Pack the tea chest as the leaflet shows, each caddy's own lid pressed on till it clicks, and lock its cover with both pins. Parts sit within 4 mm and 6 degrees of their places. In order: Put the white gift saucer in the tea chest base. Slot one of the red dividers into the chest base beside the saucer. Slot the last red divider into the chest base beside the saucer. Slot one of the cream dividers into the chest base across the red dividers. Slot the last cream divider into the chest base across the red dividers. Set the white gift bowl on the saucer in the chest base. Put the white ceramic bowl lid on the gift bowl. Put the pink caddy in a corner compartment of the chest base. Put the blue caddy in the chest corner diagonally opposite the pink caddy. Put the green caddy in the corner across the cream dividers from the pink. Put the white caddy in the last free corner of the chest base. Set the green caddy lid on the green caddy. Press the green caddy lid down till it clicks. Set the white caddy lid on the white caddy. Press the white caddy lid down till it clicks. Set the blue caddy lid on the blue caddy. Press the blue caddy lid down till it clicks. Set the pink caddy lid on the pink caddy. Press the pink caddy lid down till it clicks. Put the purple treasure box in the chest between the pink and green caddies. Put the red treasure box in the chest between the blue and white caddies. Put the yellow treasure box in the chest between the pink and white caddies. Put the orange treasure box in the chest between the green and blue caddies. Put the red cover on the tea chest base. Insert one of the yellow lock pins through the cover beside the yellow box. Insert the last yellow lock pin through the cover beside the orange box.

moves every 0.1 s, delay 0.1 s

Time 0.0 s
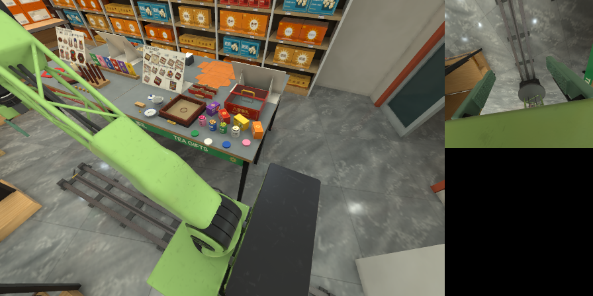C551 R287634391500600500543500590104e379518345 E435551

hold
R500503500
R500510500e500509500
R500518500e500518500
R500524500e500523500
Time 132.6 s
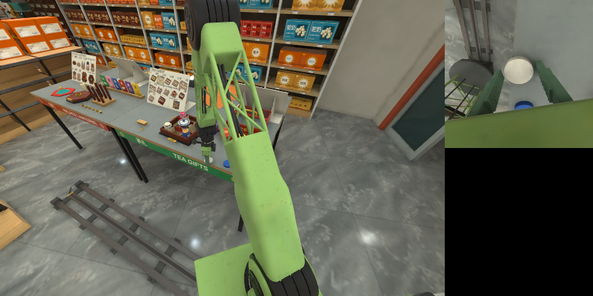C543 R480686418500600499508501600062e494513385 E484543

hold
hold
hold
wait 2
R500491500
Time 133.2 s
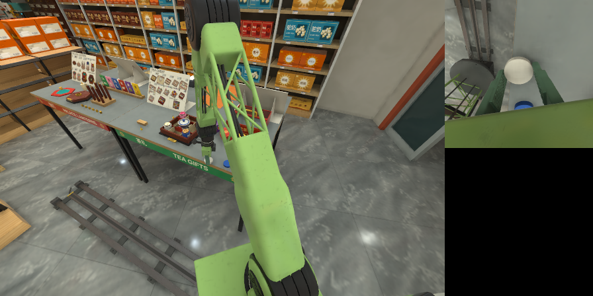C543 R480686418500600499508501600051e494513385 E484543

R500480500
R499465500
R496457503
R484462514
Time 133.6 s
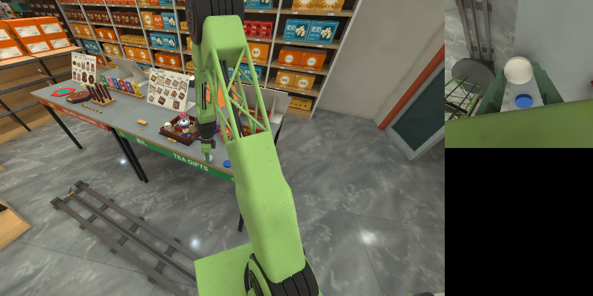C543 R480676418500600499508501600051e497504376 E484543

R472475526
R464489534500500499500
R461495536
R460499537
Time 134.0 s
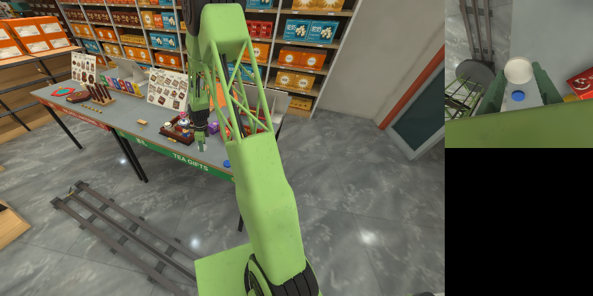C543 R468666429501600499508501600051e491505375 E484543

R460500537
R460499536
R460499537501500501500
R460500537
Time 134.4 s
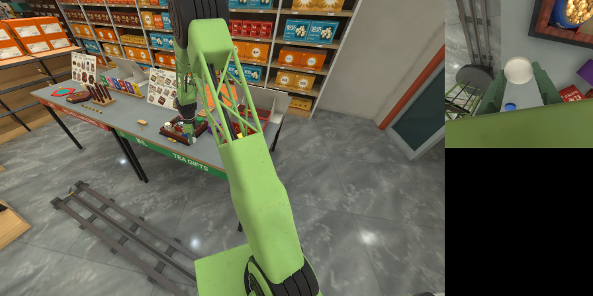C543 R451666444501600499508501600051e482514381 E484543

R461499537
R461500537
R460499537
R460499537
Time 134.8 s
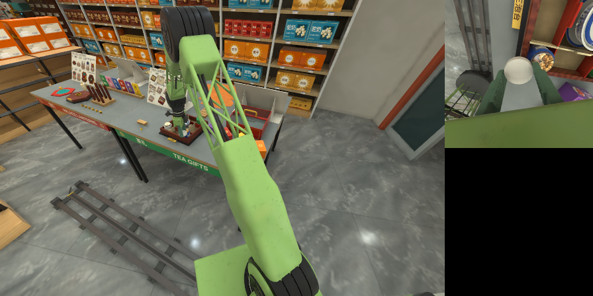C543 R434665460500600499508501600051e474525387 E484543

R461499537501500500500
R461499536
R460499536
R464499534
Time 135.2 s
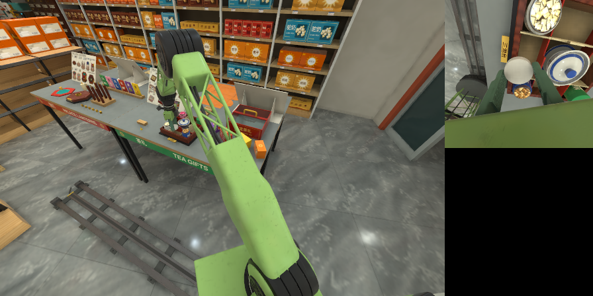C543 R414664478501600500508500600051e465539394 E484543

R469500529
R478500521
R486500513
R494499506
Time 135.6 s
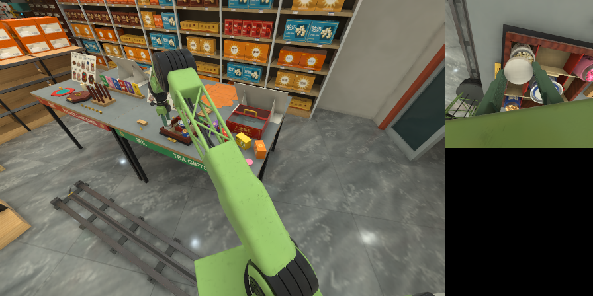C543 R405664486501600500508500600051e460550399 E484543

hold
hold
hold
hold
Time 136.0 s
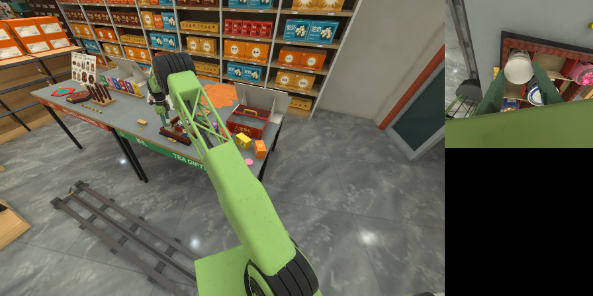C543 R404664487500600500508500600051e459551399 E484543

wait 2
R501501500
R502502500
R502504501
R501505501
R500505500
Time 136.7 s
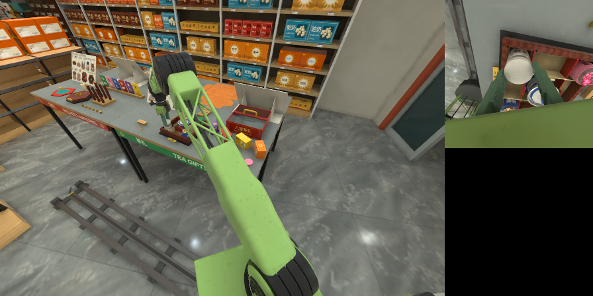C543 R405666488500600500508500600051e459551400 E484543

R500504499
R500504500
R500504500
R500503500
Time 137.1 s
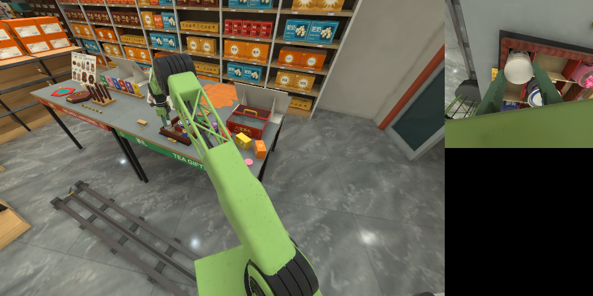C543 R405668488500600500508500600051e459552400 E484543

R500502500
R500503500
R500503500
R500502500
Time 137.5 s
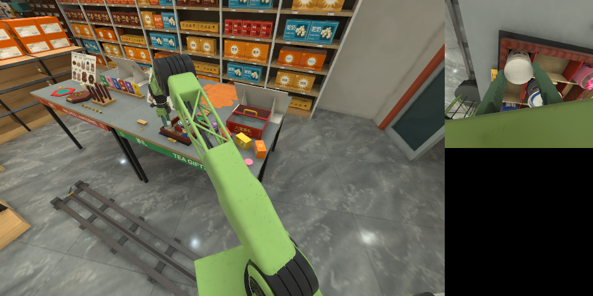C543 R405669488500600500508500600051e459553400 E484543

R500502500
hold
hold
hold
R500500500500500500510
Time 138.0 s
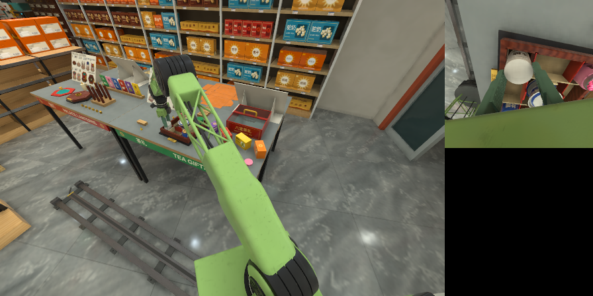C543 R405669488500600500508500600051e459553401 E484543

R500500500500500500507
hold
hold
hold
R500496500
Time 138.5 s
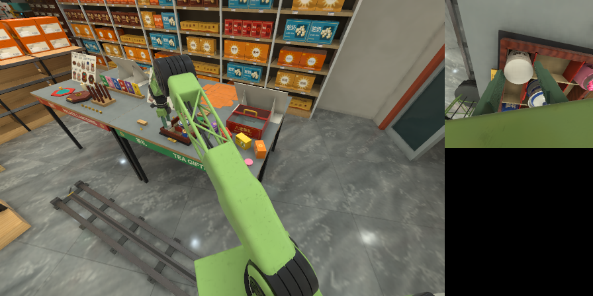C543 R405669488500600500508500600058e459553400 E484543

R500493500
R499491500
R499493500
R500496500
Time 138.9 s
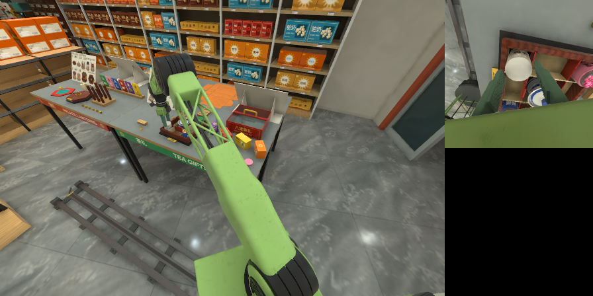C543 R404666488500600500508500600058e459552400 E484543

hold
R500500500500500500472
R500501500
hold
hold
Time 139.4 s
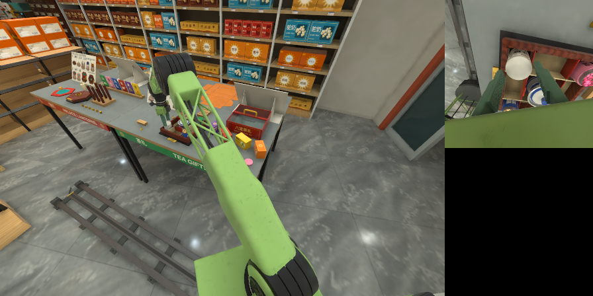C543 R404666488500600500508500600058e459551400 E484543

hold
hold
hold
hold
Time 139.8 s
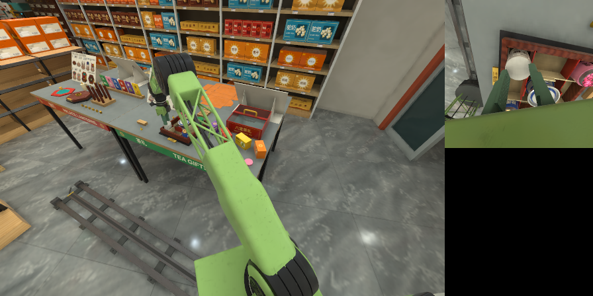C543 R404666488500600500508500600030e459551400 E484543

hold
R500501500
R500502500
R500504500
R500506500
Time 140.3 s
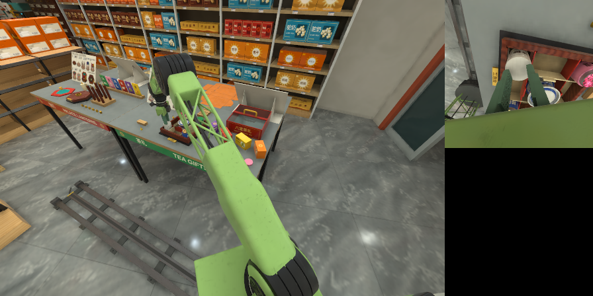C543 R404667488500600500508500600030e459552400 E484543

R500507500
R500507500
R500508500
R500510500
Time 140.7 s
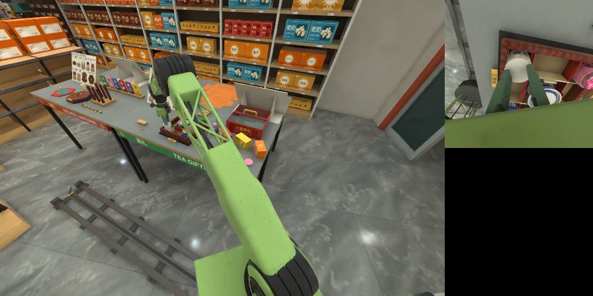C543 R404668488500600500508500600030e459553401 E484543

hold
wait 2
R500500500
R502491499500500500535
R510481492
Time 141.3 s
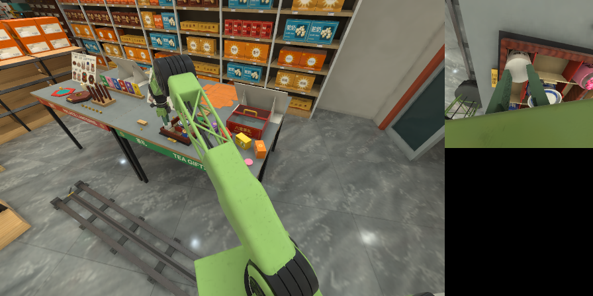C543 R405668488500600500508500600030e459552400 E484543

R521476484
R532486477
R540498472
R544504468
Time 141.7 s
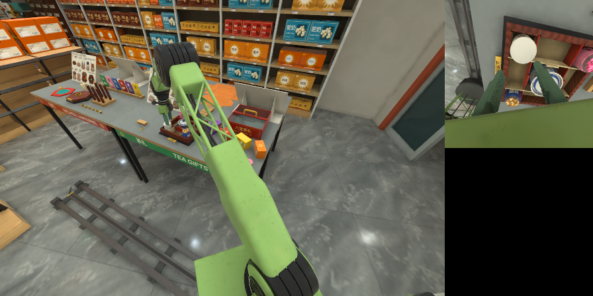C543 R417662479500600501508499600065e467537394 E484543

R544503467
R543504468
R544504468
R544504468
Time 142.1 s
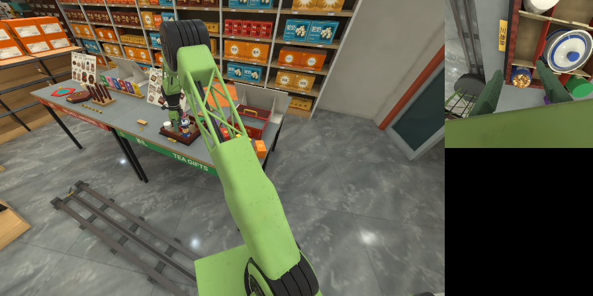C543 R434663467500600501508499600065e477524388 E484543

R543504468
R543505468
R544505468499500500500
R544504468
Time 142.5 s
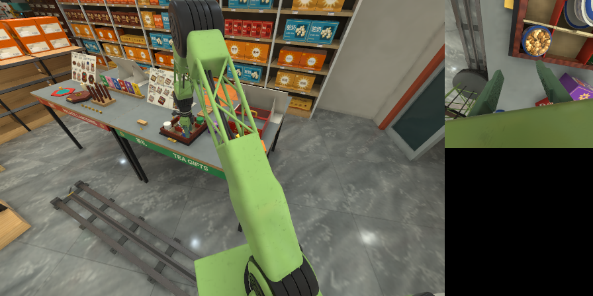C543 R452665453500600501508499600065e487514383 E484543

R544505468
R543504467
R544504468
R543504468
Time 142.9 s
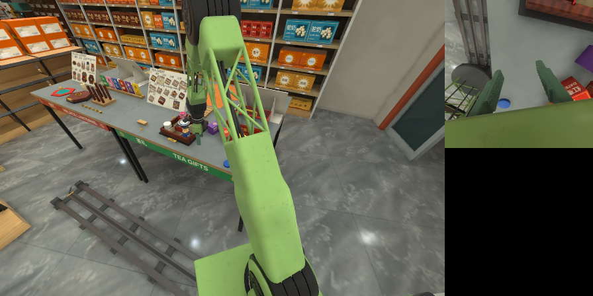C543 R471667439499600500508500600065e497507379 E484543

R543505468
R544504468
R544504468
R544504468
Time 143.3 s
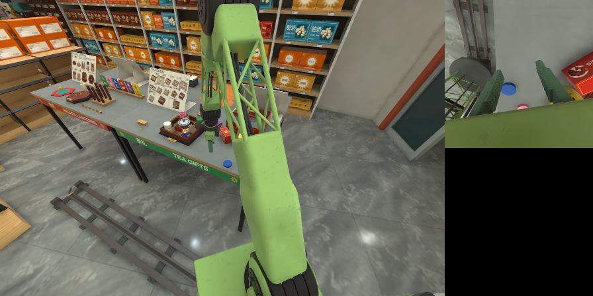C543 R490669425499600500508500600065e507501376 E484543

R542506468
R536514474
R526521481
R514521489
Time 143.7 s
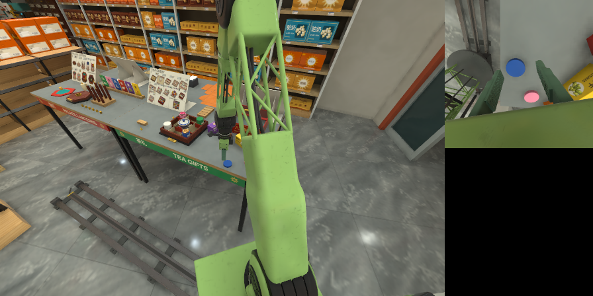C543 R506673414499600500508500600065e515501378 E484543

R505516495
R501508499
hold
R500500500
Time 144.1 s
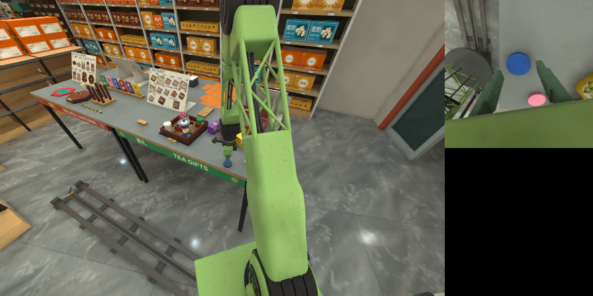C543 R509679411500600500508500600065e516504382 E484543

hold
hold
hold
hold
R499509500
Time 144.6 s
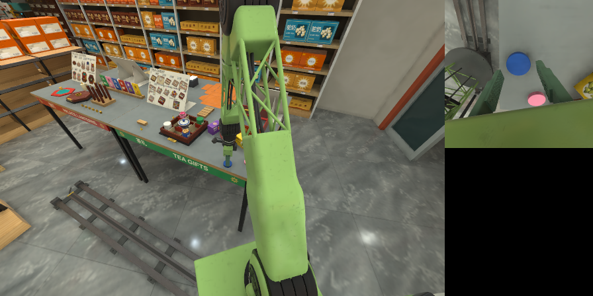C543 R509679412500600500508500600065e515504382 E484543

R499517500
R500519500
R500514499
R500508499
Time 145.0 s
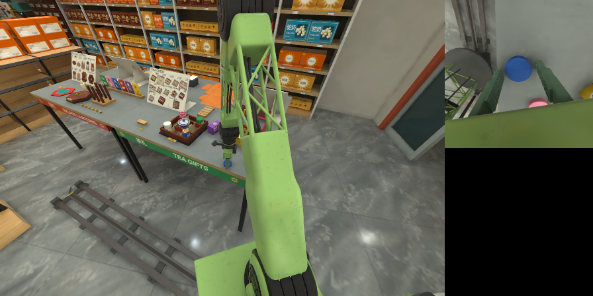C543 R508686411500600500508500600065e514509388 E484543

hold
hold
R500500501500500500481
hold
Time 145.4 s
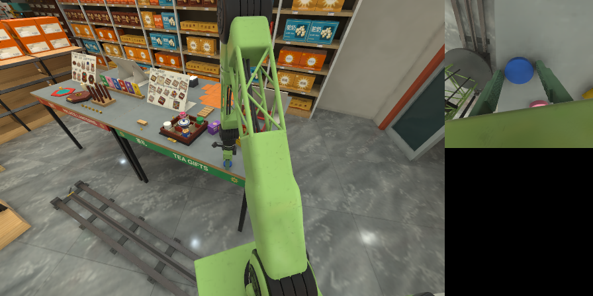C543 R508686411500600500508500600062e514510388 E484543

hold
hold
hold
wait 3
R500492500
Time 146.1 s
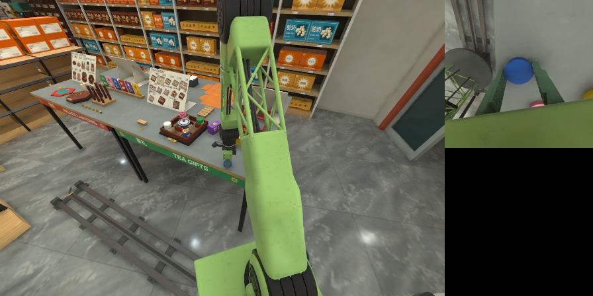C543 R508686411500600500508500600051e514510388 E484543

R499482500
R497469502
R492463506
R480470516
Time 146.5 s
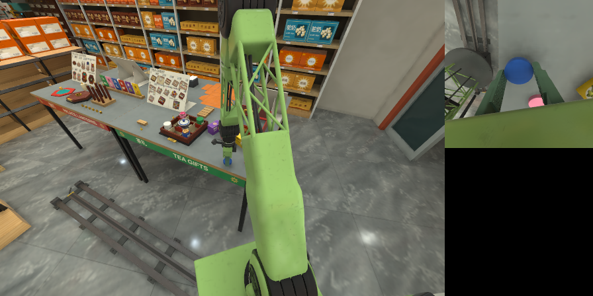C543 R507675413500600500508500600051e515502379 E484543

R468484527
R461495533
R460496532
R460496532
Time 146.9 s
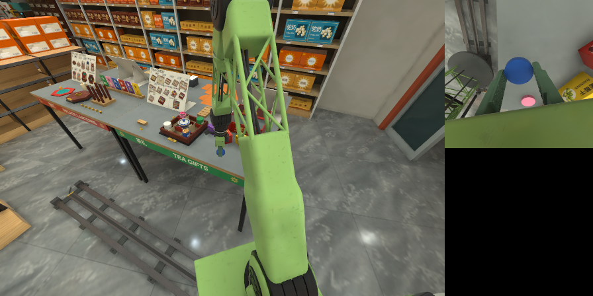C543 R494670423500600500508500600051e507503378 E484543

R461496533500500500500
R461496532
R460496532
R460496532
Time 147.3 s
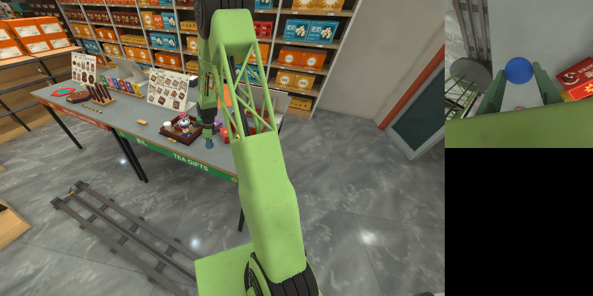C543 R477669437500600499508501600051e497508381 E484543

R461496533
R461497533
R461496532
R460496532
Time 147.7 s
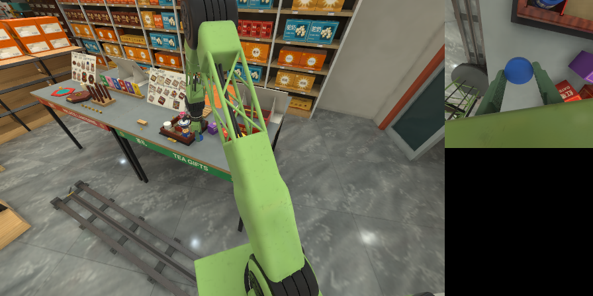C543 R458667452500600499508501600051e488515385 E484543

R461496532
R465497529
R470497525
R479498518
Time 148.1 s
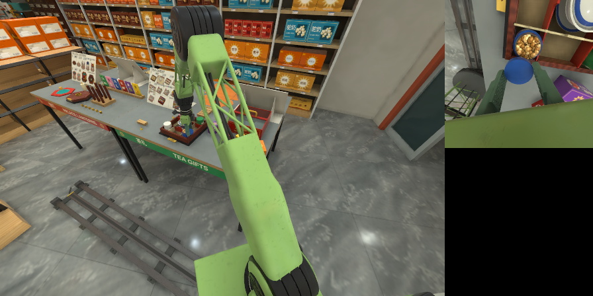C543 R443665465500600499508501600051e481523389 E484543

R487499510
R494500504
hold
R500500500
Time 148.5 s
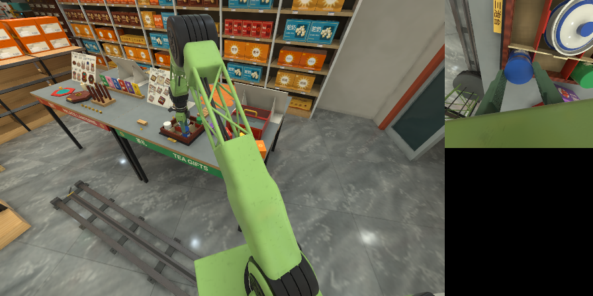C543 R439665468500600500508500600051e479525390 E484543

hold
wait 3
R501501501
R501503501
R501504501501500500500
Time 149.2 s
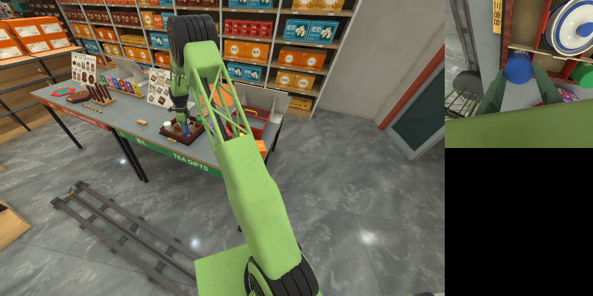C543 R440665468500600500508500600051e479526391 E484543

R500505501
R500504500
R500504500
R500503500
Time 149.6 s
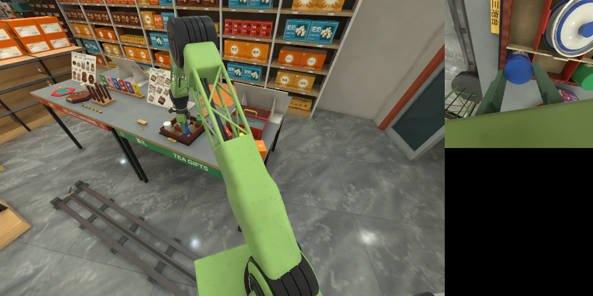C543 R440667468500600500508500600051e479526391 E484543

R500503501
R500504500
R500503500
R500503500
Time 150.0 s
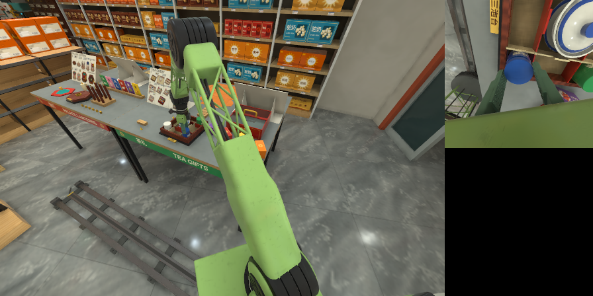C543 R440668468500600501508499600051e478527392 E484543

R500503500
hold
hold
hold
R500500500500500500510
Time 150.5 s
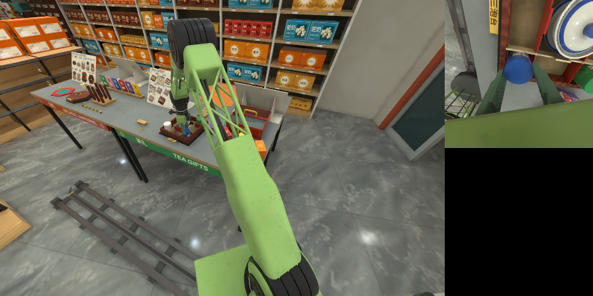C543 R440669468500600501508499600051e478527392 E484543

R500500500500500500507
hold
hold
R500498500
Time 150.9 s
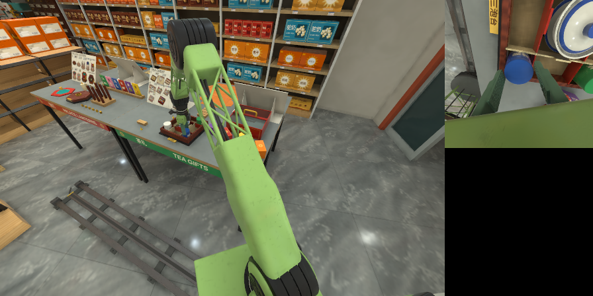C543 R440669468500600501508499600058e478527392 E484543

R500494500
R500492500
R500492500
R500495500
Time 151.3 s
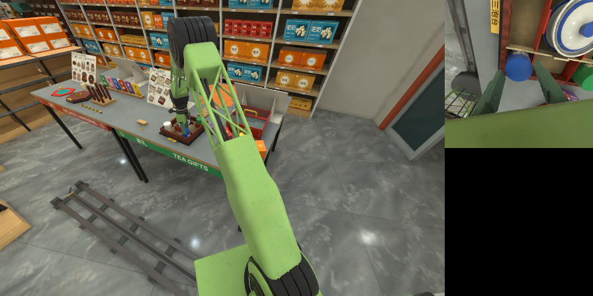C543 R440666468500600500508500600058e479526391 E484543

R500497500
hold
R500500500500500500472
hold
R500501500
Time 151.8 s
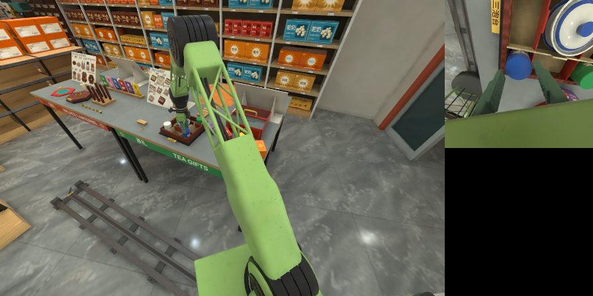C543 R440666468500600501508499600056e479526391 E484543

hold
hold
hold
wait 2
R500503500
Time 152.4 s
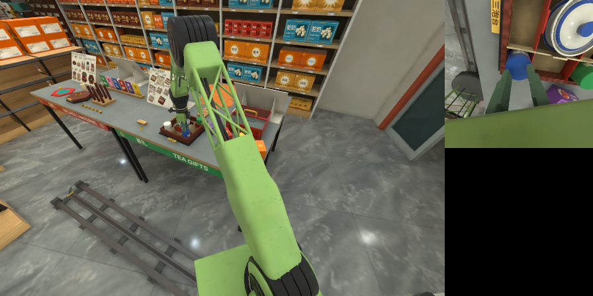C543 R440666468500600501508499600030e479526391 E484543

R500506500
R500508500
R500507500
R500506500
